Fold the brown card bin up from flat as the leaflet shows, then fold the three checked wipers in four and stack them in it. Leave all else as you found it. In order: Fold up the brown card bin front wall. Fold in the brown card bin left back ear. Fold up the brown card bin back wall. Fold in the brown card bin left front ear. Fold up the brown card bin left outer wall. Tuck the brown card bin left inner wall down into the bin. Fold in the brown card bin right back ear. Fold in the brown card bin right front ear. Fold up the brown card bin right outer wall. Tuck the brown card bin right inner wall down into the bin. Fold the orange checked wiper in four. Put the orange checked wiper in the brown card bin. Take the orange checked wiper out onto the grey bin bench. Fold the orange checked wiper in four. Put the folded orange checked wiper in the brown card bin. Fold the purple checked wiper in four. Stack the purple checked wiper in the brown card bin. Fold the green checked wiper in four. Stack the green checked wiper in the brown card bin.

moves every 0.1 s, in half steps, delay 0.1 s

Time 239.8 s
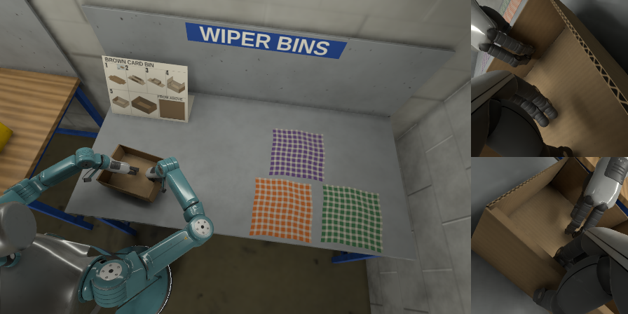C563 R424780357512599497406512533003t516538622i521556622m505557622e477733293 L384784371501597525401499510039t515480624i521426626m504426625e298751333

R506528497t502522491i499489497m500497500 L499514501
R506524497t502519492i499491497m500498500 L499502501
R504520498t502517493i499492497m500499500 L499484501497498503500
R504514498t501515494i499493497 L501462501496494502500i501498500
R504510498t501514495i499493498m500499500 L502444504494490500500t500499500i499503499
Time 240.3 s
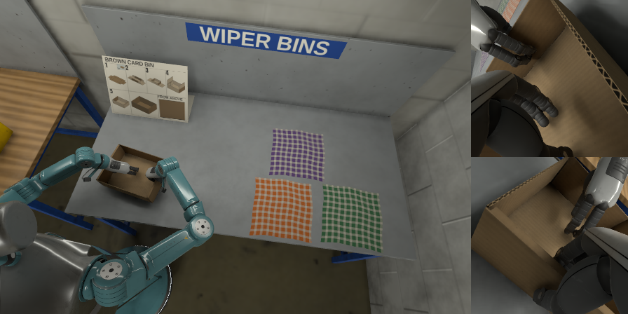C563 R424780357512599497406512533004t516538622i521557623m505558623e477733293 L383782371500597523400498509041t515480624i523423627m504426625e298750334

R504506498t501513495 L503442503492486500500
R503504500t501512496i500493498 L503442503492486500500i499504499m500501500
L503442500492486500500
L501442499490484499500t501498500i499503500
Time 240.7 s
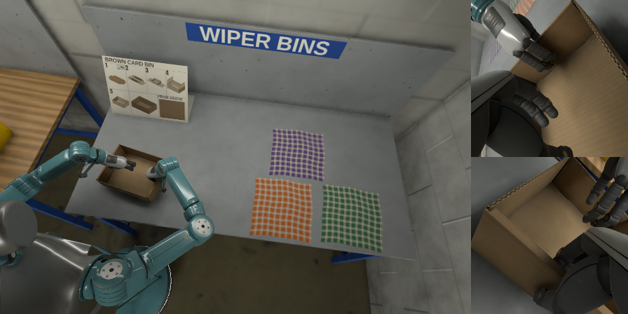C563 R424780357512599496406513533005t516538622i521558624m505559623e477732293 L384769371498598518400498499038t515479624i522426626m504427625e301745338

Rt501513495i500491497m500496499 L501444499490484499500t500499500i500501500
L501452499492488500500
L501464499494490500500
L500478500496494499500
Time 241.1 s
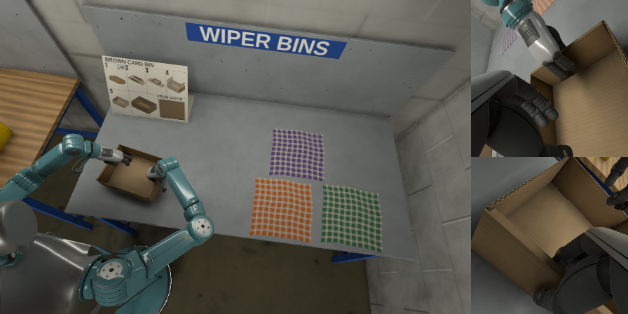C563 R424780357512599496406513533005t516538623i522558624m505558623e477732293 L384757370496599511401497489036t515479624i521428626m504427625e303741341

L501490501
hold
L500502500
hold
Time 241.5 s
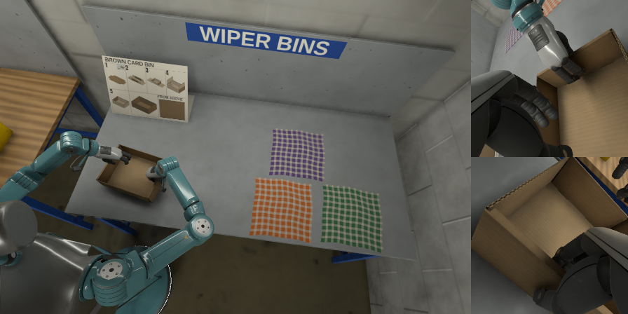C563 R424780357512599496406513533005t516538623i522557624m505558623e477732293 L384755370497599510401498487036t515479624i522428626m504427625e303740341

R510506498 L497502500500496500500
R520502496 L494502500500490500500
R534502495 L489502501499484499500
R546502493499498499500 L483500501499476499500
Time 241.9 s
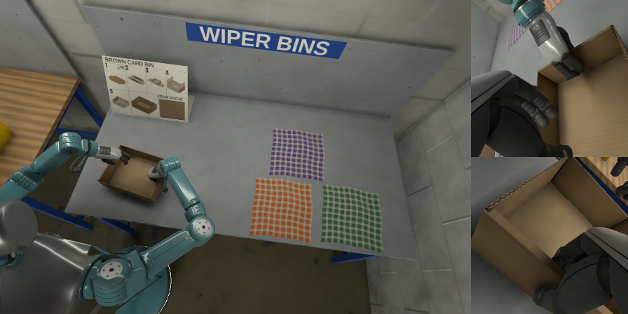C563 R428780357512599496406513533005t516538623i522557624m505558624e479732291 L382755370496600509402498480036t515479624i522428626m504427625e302741341

R556500491 L480500501499472499500
R556500491500498500500t502513496 L479500500499472499500
R556500491500496500500 L479500500499472499500
R555500493 L479500500500470497500
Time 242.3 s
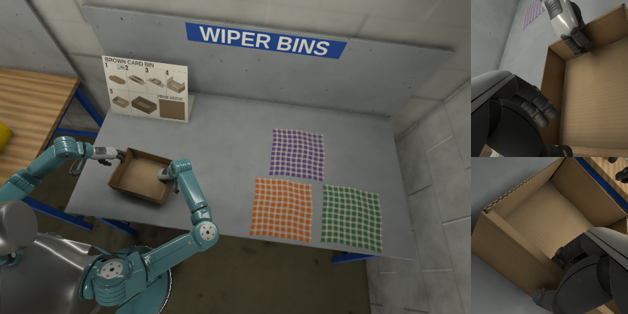C563 R440780355512599496406513531005t516538623i522557624m505558624e483730286 L378755370496600507408499460036t515479624i522428626m504427625e299743339

R553500492500498500500 L480502501500470497500
R555500493500498500500 L480502501499472499500
R556502491499496499500 L479500500499472499500
R555502493 L479500500499472499500
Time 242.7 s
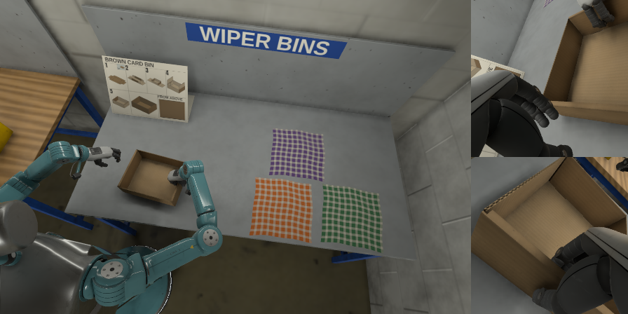C563 R452780353512599496405513529005t516538623i522557624m505559624e485728283 L373755370496600506419500441036t515479624i522428626m504427625e296746337

R553500492500498500500 L479500500499472499500
R555500490500498500500 L479500500499472499500
R556500491500496500500 L480500498499470499500
R556500491 L480500501499470499500
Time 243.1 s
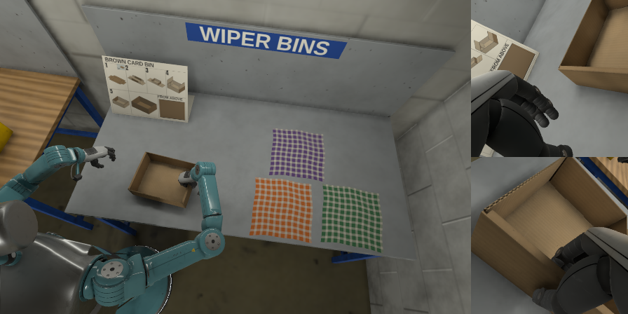C563 R464780351512599496404513526005t516538623i522557624m505559624e487727280 L369755370497600504434501425036t515479624i522428626m504427625e295747336

R555500493501498499500 L480500501499472499500
R553500492 L479500500499472499500
R555500490499496499500e506486497 L479500500499472499500
R555500490 L479500500499472499500
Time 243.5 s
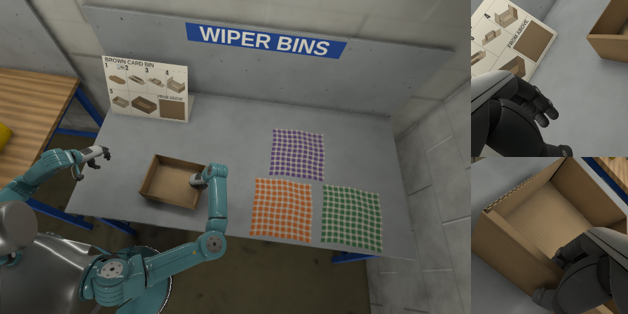C563 R475780349512599497404513525005t516538623i522557624m505558624e489725279 L364755370498600502452501412036t515479624i522428626m504427625e295749335

R555500490500498500500 L479500500499472499500
R555500490500498500500 L479500500499470499500
R556500489500496500500 L480500501500470497500
R555500490t502514494i499491497m500495498 L480502501500472497500
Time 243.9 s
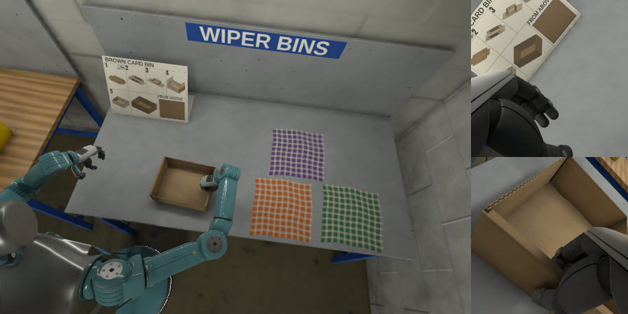C563 R488780347512599497403512523005t516538623i522557624m505558624e489723279 L360755370499600501472501404036t515479624i522428626m504427625e296750333

R548500492500498497500 L482502500499476499500e499498501
R536500492500498497500 L486500498497480500500e489486512
R524502495 L492500500500488500500e488482513
L496500502
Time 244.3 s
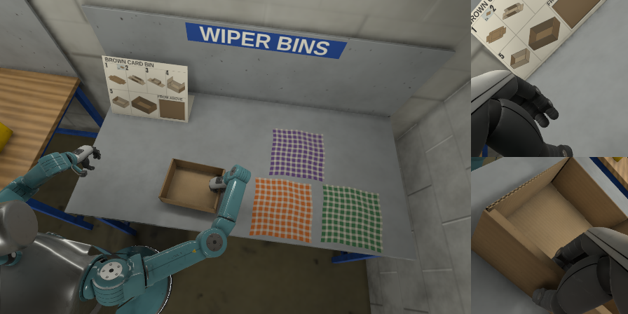C563 R496780345512599497403513521005t516538623i521557624m505558624e489722281 L357755370500600500487500401036t515479624i522428626m504427625e294748335

hold
R500500500
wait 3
R501498499 L501500499
hold
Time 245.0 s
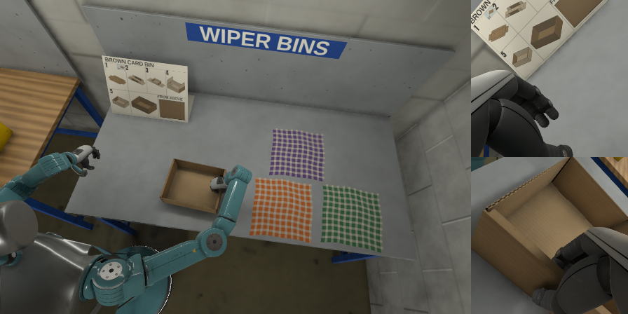C563 R496780345513599497403513521005t516538623i521557624m505558624e489722281 L356755370500600500487500401036t515479624i522428626m504427625e294748335

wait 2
Rt501507498i499496499m500498500
Rt500501500i500499500m500499500
Rt500499500i500501500m500501500
Rt500499500i500502500m500502500
Rt500498500i500503500m500503500
Rt500498500i500503500m500503500
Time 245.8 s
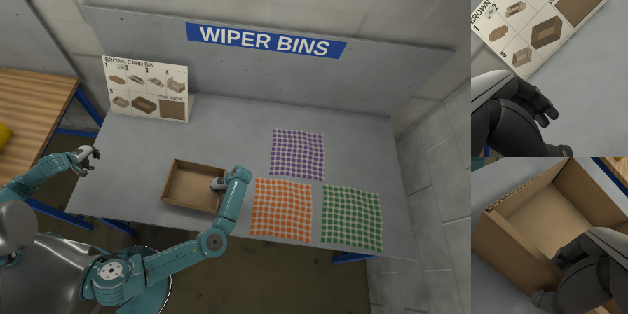C563 R496780345513599497403513521010t516535624i521560624m505560624e489722280 L357755370500600500487500401036t515479624i522428626m504427625e294748335

Rt500490500i500509500m500508500
Ri500508501m500508501
Ri500507501
Rt499496501m500504501
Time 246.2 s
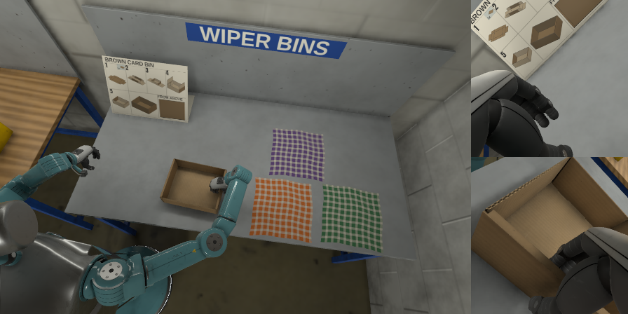C563 R496780345513599497403513521027t516526624i521568625m505568625e489722280 L357755370500600500487500401036t515479624i522428626m504427625e294748335

Ri500502500
hold
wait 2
R500486500t500497500i500502500m500502500
R500466500t500498500 Lt500501500i500499500
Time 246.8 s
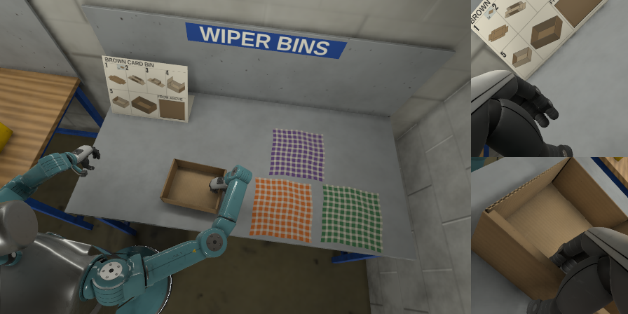C563 R496779345513599497403513521031t515524625i521570625m505570625e489722280 L357755370500600500487500401036t515479624i522428626m504427625e294748335

R497438500502500504500t500494500i500506500m500506500
R496420499502502510500t500498500i500502500m500502500 L501500501t500502500i500498500m500499500
R493420502502506513500t500493500i500506500m500506500 L501502501503498500500
R486434504504510514500t500498500i500501500m500501500 L503502500t500502500m500498500
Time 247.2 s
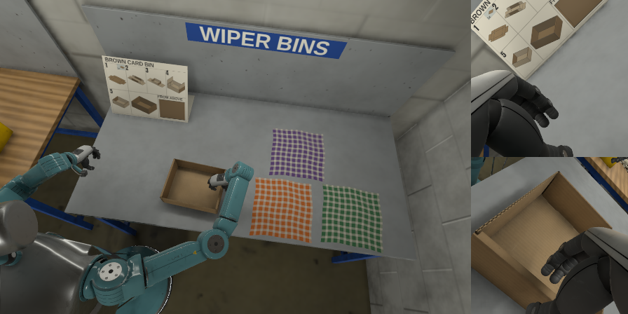C563 R495765345509600498403509523039t515520625i521574625m504574625e491717279 L357755370500600501487501401038t515480624i522426626m504427625e294748335

R479460505505520510500t500494500i500505500m500505500e513486477
R476486505502528504500t500499500i500501500m500501500 L501502501i500499500m500498500
R473498506501532501500t500497500i500504500m500504500 L501502501503500500500
R469498507503534503500i500502500m500502500 Lt500502500i500498500
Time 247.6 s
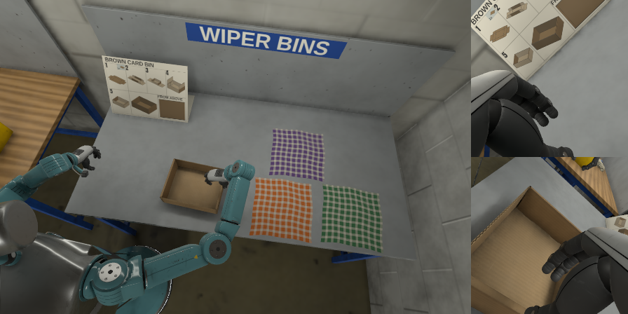C563 R491758346503600499408503538047t515516625i521578625m504578625e493716273 L357756370500600502488502401041t515481624i522425626m504425625e294748335

R466498507503534503500t500498500i500502500 L501502501m500499500
R464498508503532503500i500501500m500501500 Lm500498500
R459500509503532503500 L501502501503500500500
R457500509503532503500t501499500i500501500m500501500 Lt501502500i499498500
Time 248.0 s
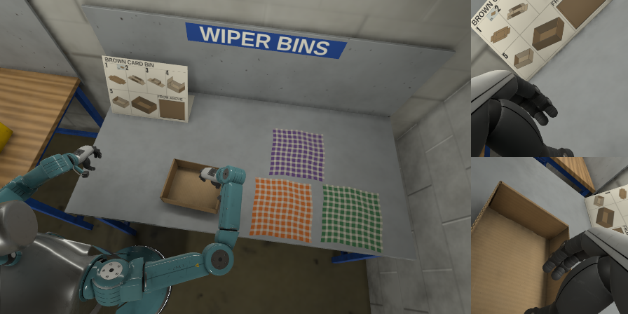C563 R483758348502600501420501560051t515514625i521580625m504580625e495715265 L357756370500600503488503401044t514483624i522424626m504423625e294749334

R452500511503532503500
R450500511503534503500t500499500i500501500 L501502501m500499500
R444498511503534503500 L501502501501500499500t500501500i500499500
R443498513503532503500t500499500m500501500 L501502501503500500500t500502500i500499500m500498500
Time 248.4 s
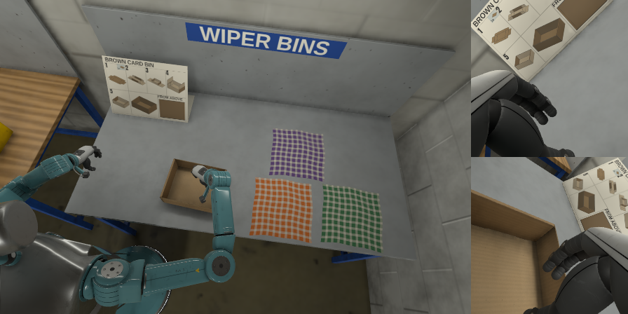C563 R472758351501600503438499578052t515513625i521581625m504581625e496714262 L358756371500600504488504401047t515484624i521422626m504422625e294749334

R438500514503532503500
R434500516503534503500t500499500i500501500 L501502501t500502500i500498500m500498500
R431500516503534503500 L501502501501500499500
R429500516503532503500t500499500m500501500 Lt500502500i500498500
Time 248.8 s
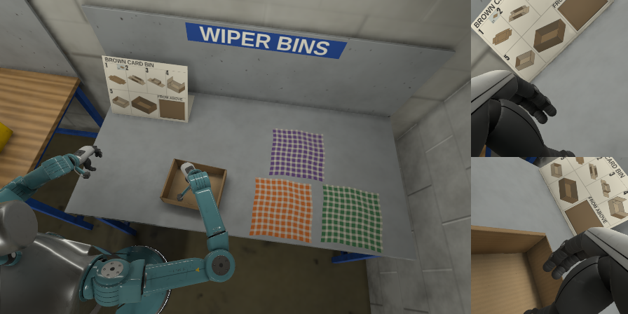C563 R459757354501600505459496591054t515513625i521581625m504582625e495717264 L358757371500600505488505401050t515486624i521421626m504420625e294749334

R426500517501532501500 L501502501503500500500m500499500
R422500518501534501500t500499500i500501500 Li500498500m500498500
R417500520503534503500e469532567 L501502501t500501500
R415498520503534503500 Lt500502500
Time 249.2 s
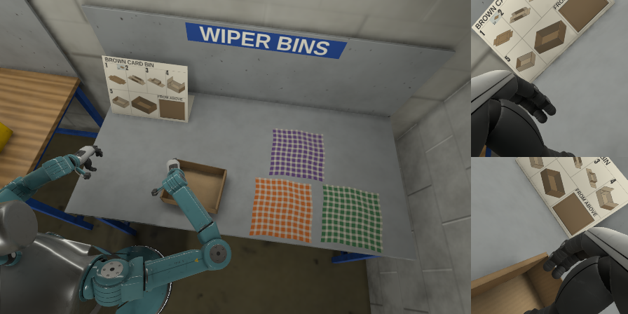C563 R442758358501600506482494598055t515512625i521582625m504582625e490723276 L358757371501600507488507401053t515487624i521419626m504419625e293749334

R412500520503534503500 L501500501503500500500i500499500
R410500522503532503500 L501500501i500499500m500499500
R426500519501526501500 L501502501
R445500513501520501500
